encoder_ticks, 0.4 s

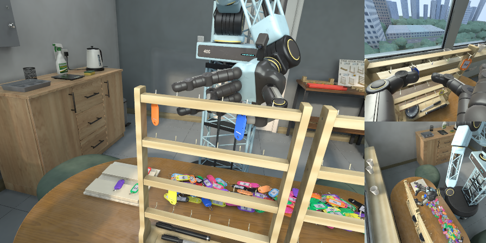R joints -12 53 28 109 41 -67 58, 836 327 1088, 95 -6 -32, -7 -100 0, 26, tips 0 -26 158, 30 125 157, 0 24 160, -30 125 157. Torso joints 647. Camera 1211 454 1227, -79 -49 -37, -54 84 4
1912,2647,2364,3289,2512,1284,2710,26,0,-26,158,30,125,157,0,24,160,-30,125,157,647

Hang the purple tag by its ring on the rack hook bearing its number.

1885,2651,2370,3289,2569,1240,2702,26,0,-26,158,30,125,156,0,24,160,-30,125,157,647
